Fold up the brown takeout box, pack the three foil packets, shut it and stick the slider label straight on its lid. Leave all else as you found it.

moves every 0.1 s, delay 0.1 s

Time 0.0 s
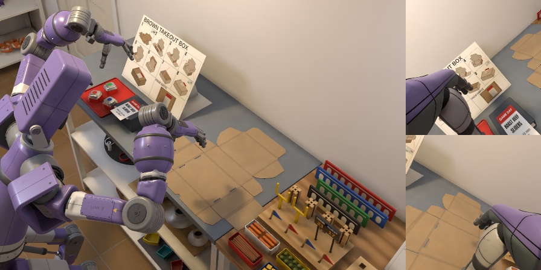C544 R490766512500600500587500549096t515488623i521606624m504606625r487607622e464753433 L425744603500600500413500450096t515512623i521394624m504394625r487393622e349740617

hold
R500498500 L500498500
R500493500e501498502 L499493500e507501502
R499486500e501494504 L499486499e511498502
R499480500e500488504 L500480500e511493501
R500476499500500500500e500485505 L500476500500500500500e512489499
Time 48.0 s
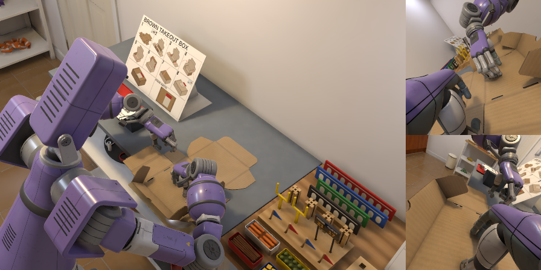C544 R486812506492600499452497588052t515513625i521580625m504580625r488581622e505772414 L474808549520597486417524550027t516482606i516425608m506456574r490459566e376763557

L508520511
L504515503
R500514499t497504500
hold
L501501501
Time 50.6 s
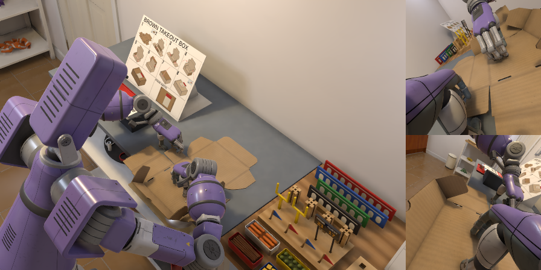C544 R486812506492600499452497588052t515513625i521580625m504580625r488581622e505772414 L478816553515598491414517549026t516481606i516425608m506456574r490459566e380765556

L508488493498500497500
L507482494497500495500
L508480491496500494500
Rt498505499 L511479488495500493500
L516483483495500492500e501502499
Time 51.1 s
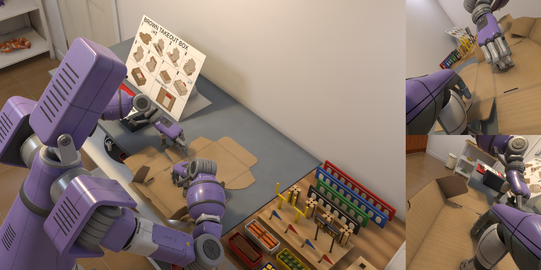C544 R486812507492600499452497588053t515513625i521580625m504580625r488581622e505772414 L480808550522597488416525548027t515483607i516425608m506456574r490459566e379765556

L519488479495500491500t501498500e504505497
L515496484496500494500
L507498495498500497500t501498500
hold
Rt497504501 Lt501499499
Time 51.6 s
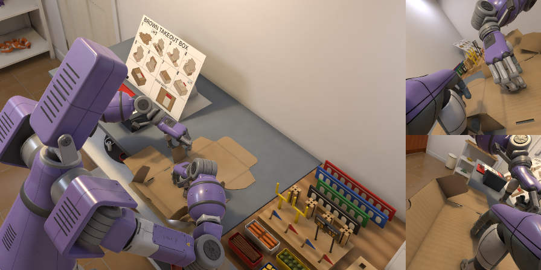C544 R486812506492600499452497588051t515514624i521580625m504580625r488581622e504772414 L487802542532593482419537546026t516482607i516425608m506456574r490459566e381766555

hold
Rt497505501
hold
L502502501
hold
hold
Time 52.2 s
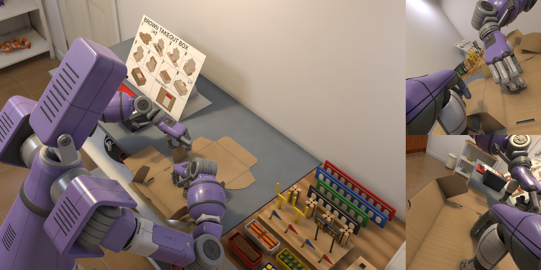C544 R486812506492600499452497588052t515513624i521580625m504580625r488581622e504772414 L487803542533593482419537546026t517481606i516425608m506456574r490459566e381766555

hold
L510502491t499500501
L519505481t499501501
L523509476500500501500
L521514478502500503500
L517516483503500505500
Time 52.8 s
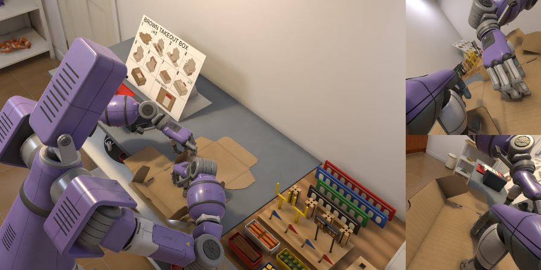C544 R486812506492600499452497588052t515513624i521580625m504580625r488581622e504772414 L493804536532593482419537546026t516482607i516425608m506456574r490459566e386768553

L513517488503500506500
L508516493503500505500
L505513496502500504500
hold
L500500502499500499500
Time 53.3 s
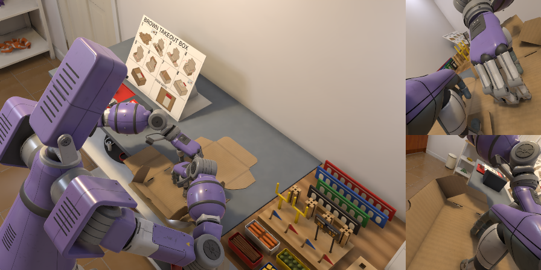C544 R486812506492600499452497588052t515513624i521580625m504580625r488581622e504772414 L498812529524596486416527548026t516482607i516425608m506456574r490459566e394770551

L496488506497500495500
L491478511495500492500t500500499e481496506
L486473518495500491500e475494508
L481476520495500492500e472495506
L469485518497502494500
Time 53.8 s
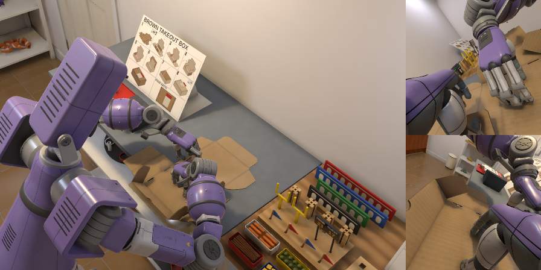C544 R486812506492600499452497588052t515513624i521580625m504580625r488581622e504772414 L495804533533593481419537546026t516481606i516425608m506456574r490459566e388768553

L458495513498504497500t500500501
L451504508499504500500
L448508505500505501500
L447509504500505501500
L448509504500505501500
